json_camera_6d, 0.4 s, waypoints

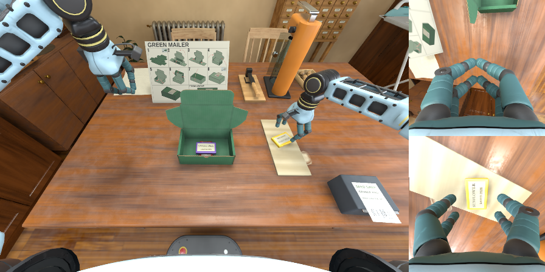R 350 -24 623, 0 62 79, -42 -71 56, 69, tips 19 -43 131, 19 43 131, -19 42 131, -19 -43 132. L -231 -139 440, 0 44 90, -3 90 -44, 0, tips 19 5 130, 19 -8 130, -19 -6 131, -19 7 131. Base. Head 0 52. Camera 558, 0 -62 -79
{"right": {"position": [0.350, -0.024, 0.623], "rotation": [-0.908, 0.330, -0.259, -0.419, -0.713, 0.562], "gripper": 0.069, "thumb": [0.019, -0.043, 0.131], "index": [0.019, 0.043, 0.131], "middle": [-0.019, 0.042, 0.131], "ring": [-0.019, -0.043, 0.132]}, "left": {"position": [-0.231, -0.139, 0.440], "rotation": [1.000, 0.024, -0.016, -0.029, 0.898, -0.439], "gripper": 0.000, "thumb": [0.019, 0.005, 0.130], "index": [0.019, -0.008, 0.130], "middle": [-0.019, -0.006, 0.131], "ring": [-0.019, 0.007, 0.131]}, "base": [0.000, 0.000, 0.000], "head": [0.001, 0.902]}

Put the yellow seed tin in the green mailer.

{"right": {"position": [0.350, 0.012, 0.667], "rotation": [-0.908, 0.330, -0.259, -0.419, -0.713, 0.562], "gripper": 0.070, "thumb": [0.019, -0.043, 0.131], "index": [0.019, 0.043, 0.131], "middle": [-0.019, 0.043, 0.131], "ring": [-0.019, -0.043, 0.132]}, "left": {"position": [-0.231, -0.139, 0.440], "rotation": [1.000, 0.024, -0.016, -0.029, 0.898, -0.438], "gripper": 0.000, "thumb": [0.019, 0.002, 0.129], "index": [0.019, -0.005, 0.129], "middle": [-0.019, -0.002, 0.129], "ring": [-0.019, 0.004, 0.129]}, "base": [0.000, 0.000, 0.000], "head": [0.002, 0.902]}
